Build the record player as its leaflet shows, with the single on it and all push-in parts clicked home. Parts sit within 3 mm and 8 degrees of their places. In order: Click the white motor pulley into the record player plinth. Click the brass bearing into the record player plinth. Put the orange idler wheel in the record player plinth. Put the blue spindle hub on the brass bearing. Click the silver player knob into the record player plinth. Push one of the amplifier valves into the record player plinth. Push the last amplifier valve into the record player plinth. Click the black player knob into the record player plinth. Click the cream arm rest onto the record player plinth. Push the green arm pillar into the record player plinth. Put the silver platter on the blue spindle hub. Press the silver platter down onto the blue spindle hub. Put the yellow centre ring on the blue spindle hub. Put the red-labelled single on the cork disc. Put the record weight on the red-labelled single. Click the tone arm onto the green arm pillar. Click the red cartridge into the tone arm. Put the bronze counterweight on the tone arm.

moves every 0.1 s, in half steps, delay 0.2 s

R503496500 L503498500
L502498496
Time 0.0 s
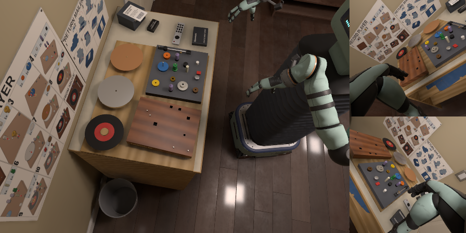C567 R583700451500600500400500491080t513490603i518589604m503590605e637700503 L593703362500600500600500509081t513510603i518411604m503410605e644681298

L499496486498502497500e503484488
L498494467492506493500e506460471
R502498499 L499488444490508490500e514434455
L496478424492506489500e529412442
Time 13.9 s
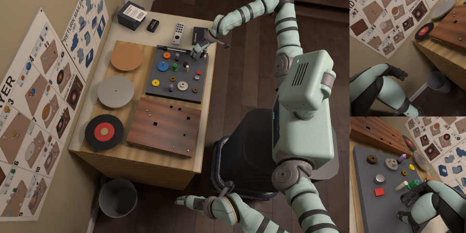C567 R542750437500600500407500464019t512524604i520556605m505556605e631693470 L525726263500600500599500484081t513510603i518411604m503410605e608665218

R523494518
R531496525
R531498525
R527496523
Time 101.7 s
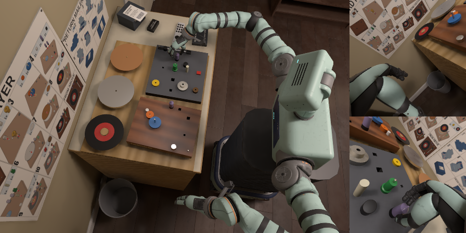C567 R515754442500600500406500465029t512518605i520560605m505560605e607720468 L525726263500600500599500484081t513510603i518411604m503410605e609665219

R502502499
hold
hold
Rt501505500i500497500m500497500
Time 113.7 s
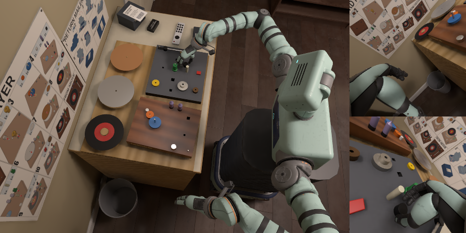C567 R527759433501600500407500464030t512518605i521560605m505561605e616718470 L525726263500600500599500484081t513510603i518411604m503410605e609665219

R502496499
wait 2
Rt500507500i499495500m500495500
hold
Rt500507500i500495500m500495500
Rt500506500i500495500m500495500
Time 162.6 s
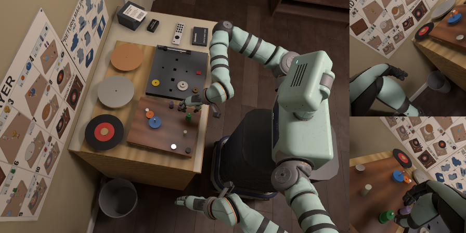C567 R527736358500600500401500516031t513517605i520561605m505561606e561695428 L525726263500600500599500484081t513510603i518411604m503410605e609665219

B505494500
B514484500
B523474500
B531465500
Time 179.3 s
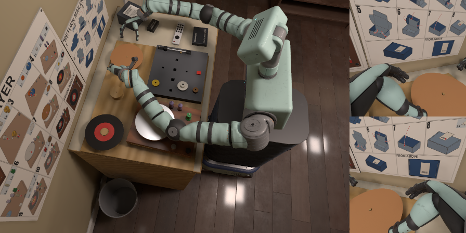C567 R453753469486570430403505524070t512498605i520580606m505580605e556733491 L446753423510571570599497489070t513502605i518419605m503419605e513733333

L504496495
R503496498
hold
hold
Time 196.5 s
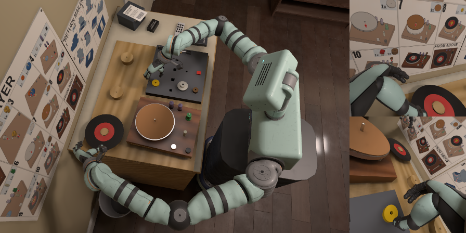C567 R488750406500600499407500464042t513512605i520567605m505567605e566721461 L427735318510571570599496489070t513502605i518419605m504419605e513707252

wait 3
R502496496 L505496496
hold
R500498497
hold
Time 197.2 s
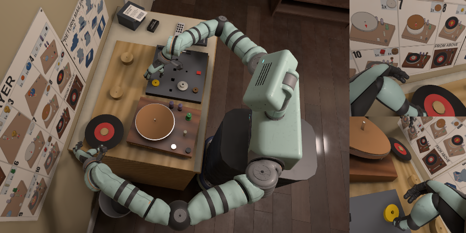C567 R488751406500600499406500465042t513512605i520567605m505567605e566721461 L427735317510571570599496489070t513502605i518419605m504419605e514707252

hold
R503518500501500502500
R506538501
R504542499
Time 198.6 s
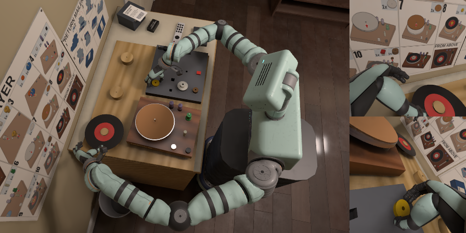C567 R488761406500600500407500465037t513515604i520565605m505565605e568727460 L427735317510571570599496489070t513502605i518419605m504419605e514707252

Rt500499500i500498500m500496500
Ri500501500m500498500
Rt500505499i500498500m501500500
R503494500t501508499i500497500
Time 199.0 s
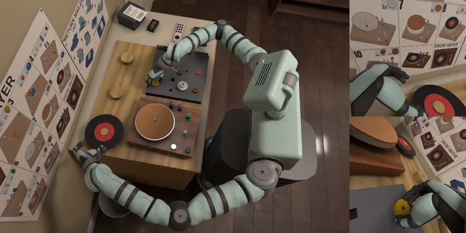C567 R489760406500600500407500465032t513516605i520561605m505561605e568727460 L427735317510571570599496489070t513502605i518419605m504419605e514707252

R503478500t500506500i500498500
R502458499t500505499i500497499m499498499
R502438499m499497499
R502424499
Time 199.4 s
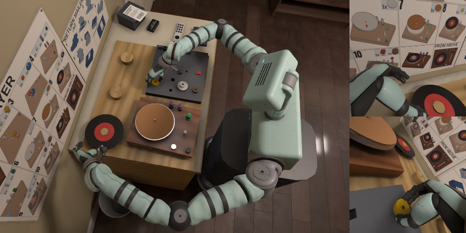C567 R489758406500600500406500465030t513518605i520561606m506562605e568726461 L427735317510571570599496489070t513502605i518419605m504419605e514707252

R501424494
R502436486
R503452470
R503466453t501506500
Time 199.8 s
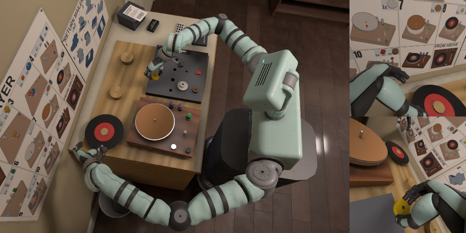C567 R488743405500600500406500465030t512518604i520561605m505561605e565718461 L427735317510571570599496489070t513502605i518419605m504419605e514707252

R501482434i499497500
R502492422e450506462
R504496410t501506499i499496500e443508453
R503496403t501507498i499495499e441502447
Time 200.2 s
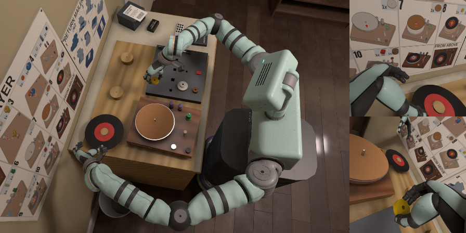C567 R489737394500600500406500465030t513519605i520561605m505561605e559714457 L427735317510571570599496489070t513502605i518419605m504419605e514707252

R504496400e441500439
R504496400
R503498403
R503498409
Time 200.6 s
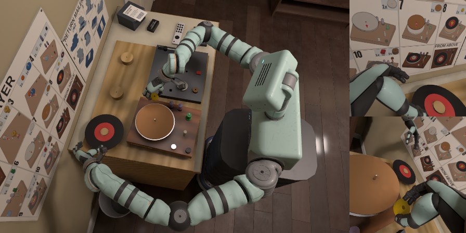C567 R489737372500600500406500465029t513519604i520561605m505561605e546714445 L427735317510571570599496489070t513502605i518419605m504419605e514707252

R504498428
R505502449
R504512468
R503518483
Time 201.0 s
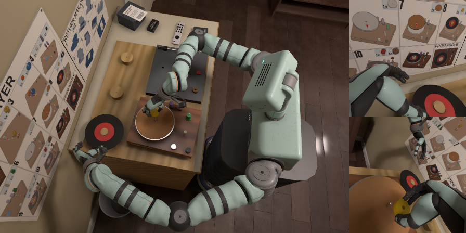C567 R489737354500600500406500465029t513519604i520561605m505561605e537712432 L427735317510571570599496489070t513502605i518419605m504419605e514707252

R504512495
hold
L503496500
hold
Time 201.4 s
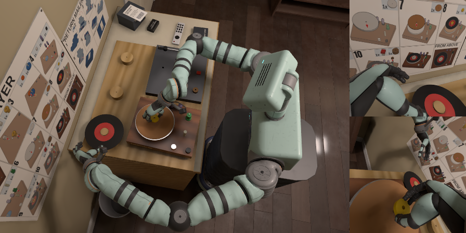C567 R489741351500600500406500465029t513519604i520561605m505561605e535714428 L427735317510571570599496489070t513502605i518419605m504419605e514707252

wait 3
R502496503
Rt500506499i500496499
hold
hold
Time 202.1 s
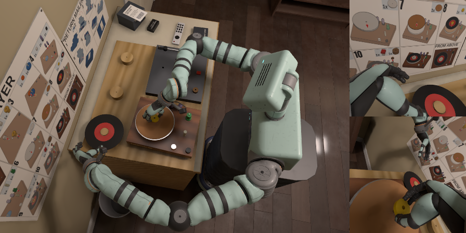C567 R489741351500600500407500465029t513519604i520561605m505561605e535714428 L427735317510571570599496489070t513502605i518419605m504419605e514707252

R504502499
R506510498
R504514499
R503516500
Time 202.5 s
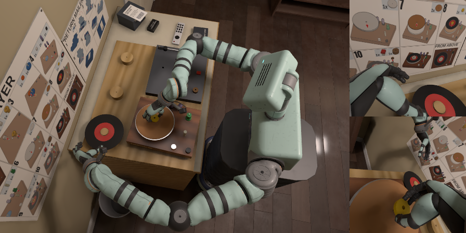C567 R490741351500600500406500465029t513519604i520561605m505561605e535714428 L427735317510571570599496489070t513502605i518419605m504419605e514707252

R503518500
R503518500
R503510500
R503502500
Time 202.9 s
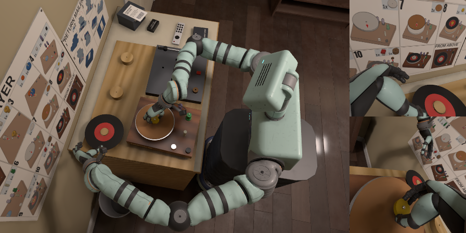C567 R490745350500600500406500465029t513519604i520561605m505561605e535717428 L427735317510571570599496489070t513502605i518419605m504419605e514707252

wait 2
Rt500503500i500498500m500499500
Rt501500500i500499500m500499500
Rt500499500i500501500m500501500
Rt500498500i500502500m500502500
Rt500498500i500503500m500503500
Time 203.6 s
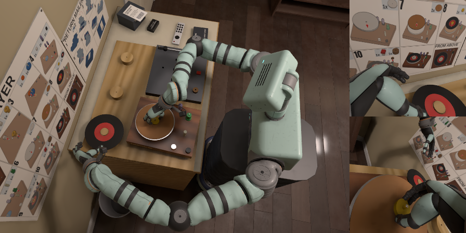C567 R490747350500600500406500465031t513517604i520561605m505561605e536718428 L427735317510571570599496489070t513502605i518419605m504419605e514707252

Rt500497500i500503500m500503500
Rt500491500i500508500m500508500
Rt500486500i500513500m500513500
Rt500484500i500515500m500515500
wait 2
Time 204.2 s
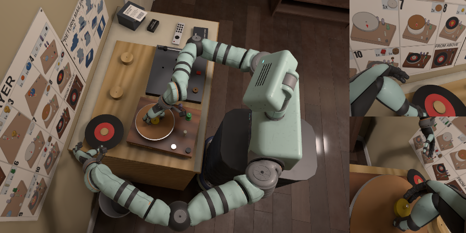C567 R490747350500600500407500465048t512509605i520570606m505570605e536718428 L427735317510571570599496489070t513502605i518419605m504419605e514707252

hold
hold
hold
R501488502
R501474502
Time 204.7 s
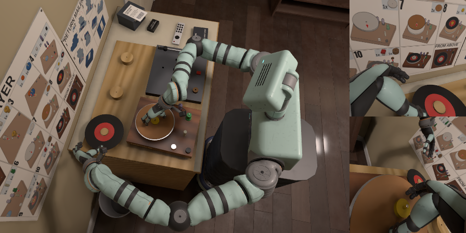C567 R490747350500600500407500465070t512498604i520581605m505580605e536718428 L427735317510571570599496489070t513502605i518419605m504419605e514707252

R498460501497502500500
R491448504494504499500
R480450510492508499500
R465470516484512499500 L504498502
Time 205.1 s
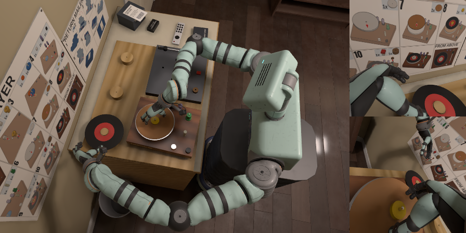C567 R489743350500600499406500465070t512498604i520581605m505580605e535715428 L427735317510571570599496489070t513502605i518419605m504419605e514707252

R451486518479516498500
R441496521473518497500e503534498
R437498522472520499500 L504496502
R436498525472522499500 L505498504
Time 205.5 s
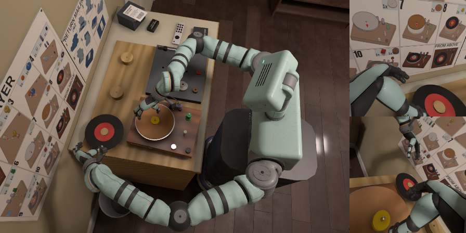C567 R482736353501599488404498473070t512498604i520581605m505580605e535713429 L427735317510571570599496489070t513502605i518419605m504419605e514707252

R436500525472522499500
R435500523472522499500
R435498523472522499500
R437500522472522499500 L506498501
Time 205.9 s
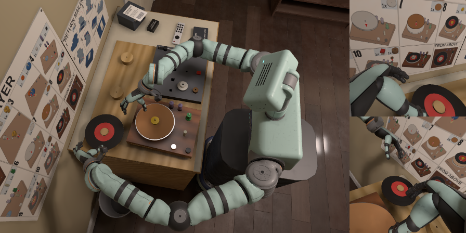C567 R467736357501594467401497489070t512498604i520581605m505580605e536719428 L427736317510571570599496489070t513502605i518419605m504419605e514707252

R437500522472522499500
R437500522472522499500 L504498502
R438504521472522499500 L504504502
R440516519473520500500 L504514502
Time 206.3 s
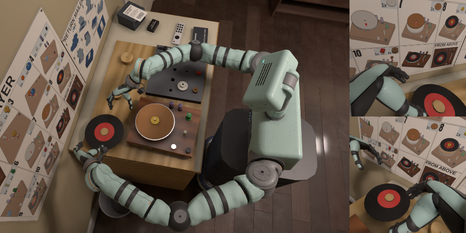C567 R452736361496585448400500506070t512498604i520581605m505580605e535722424 L428736317510571570599496489070t513502605i518419605m504419605e514707252

R452538515478516501500 L504534502
R468560511486512501500 L504558502
R484566505490508500500 L504564502
R495554504 L503552500
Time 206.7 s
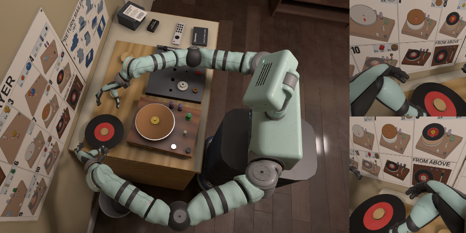C567 R438740365489573433402504520070t512498604i520581605m505580605e533725418 L428740317510571570599496489070t513502605i518419605m504419605e514710252

R503532500 L504532499
hold
R506498501 L506498501
hold
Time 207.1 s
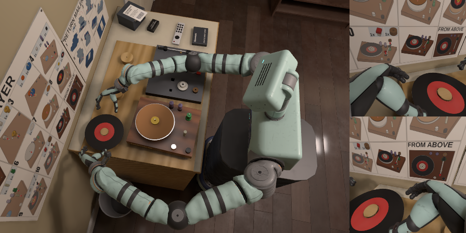C567 R435753365487570430403505523070t512498604i520581605m505580605e534731415 L427752317510571570599496489070t513502605i518419605m504419605e514716253

hold
hold
R504496499
L505494504
hold
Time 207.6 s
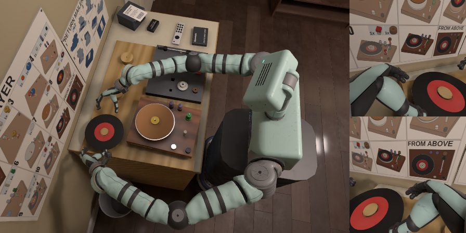C567 R435753365487570430403505523070t512498604i520581605m505580605e534731415 L428753317510571570599496489070t513502605i518419605m504419605e514717253

hold
R504496499
hold
R504498499 L504498502
R506510501 L504510502
R506524501 L505526504e496514515
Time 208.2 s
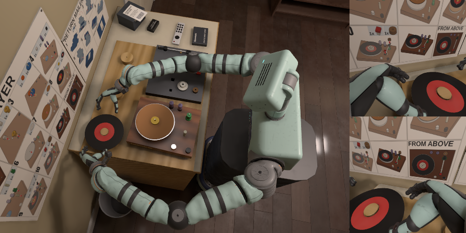C567 R435753365487571430403505523070t512498604i520581605m505580605e534731415 L428753318510571570599496489070t513502605i518419605m504419605e514716253

R504538499 L505538506e497520517
R506544498 L505544506
R506538498 L506540508
R504526495 L505526511
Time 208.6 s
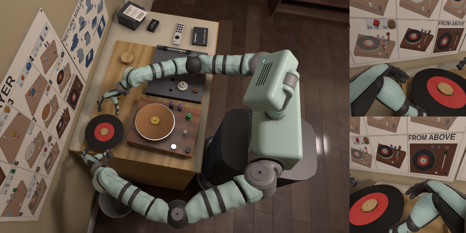C567 R436758365487570430403505523070t512498604i520581605m505580605e535733414 L428758318510571570599497489070t513502605i518419605m504419605e514719254

R503512488 L508514514
R503504488 L508504514
R503498490 L505498511
hold
